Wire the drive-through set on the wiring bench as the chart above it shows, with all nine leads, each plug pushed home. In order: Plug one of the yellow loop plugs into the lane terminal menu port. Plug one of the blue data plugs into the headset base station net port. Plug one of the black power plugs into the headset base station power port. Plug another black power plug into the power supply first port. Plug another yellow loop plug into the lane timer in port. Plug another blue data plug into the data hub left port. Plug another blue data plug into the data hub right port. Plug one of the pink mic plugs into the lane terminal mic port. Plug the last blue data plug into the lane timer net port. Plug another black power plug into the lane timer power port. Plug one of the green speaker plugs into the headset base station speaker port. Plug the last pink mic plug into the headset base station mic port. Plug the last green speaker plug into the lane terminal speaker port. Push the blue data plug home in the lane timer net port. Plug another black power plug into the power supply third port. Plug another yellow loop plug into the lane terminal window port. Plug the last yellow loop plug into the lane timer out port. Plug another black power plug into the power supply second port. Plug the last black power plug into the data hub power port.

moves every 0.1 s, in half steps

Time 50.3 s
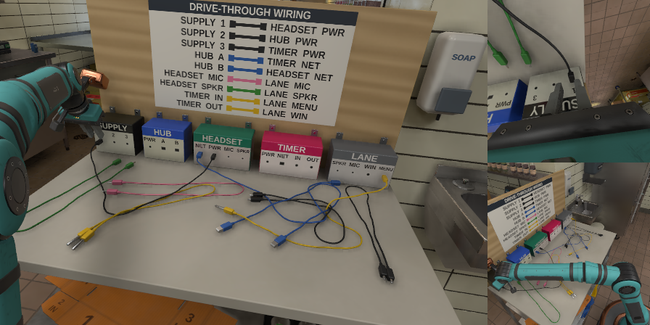C528 R390605483507586550401500513023

R587472432500474500500
R603490432500470500500
R606498433500468500500
R606498433500468500500
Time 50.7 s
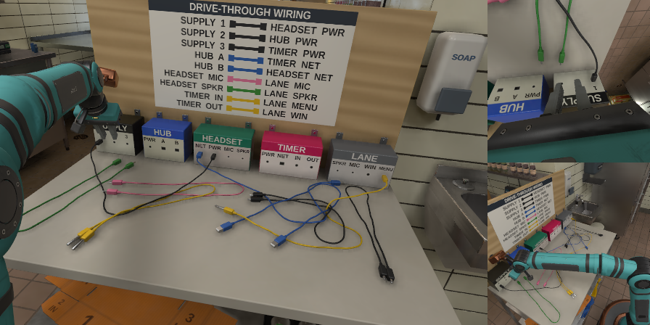C528 R407602470498586550400500495023

R606498433500468500500
R606498433500470500500
R606498433500470500503
R606498433500468500500
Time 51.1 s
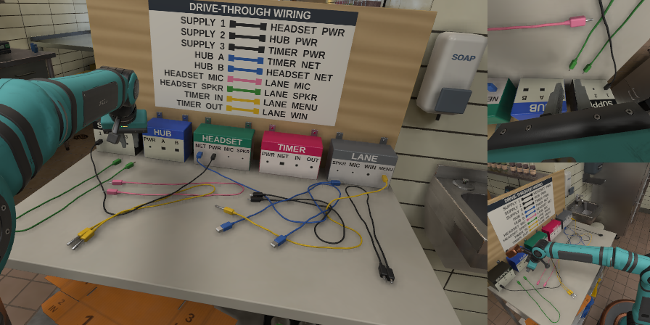C528 R426602459488586549403500476025

R606498433500468500500
R606498433498468499500
R606500433498468499500
R606498433498468499500
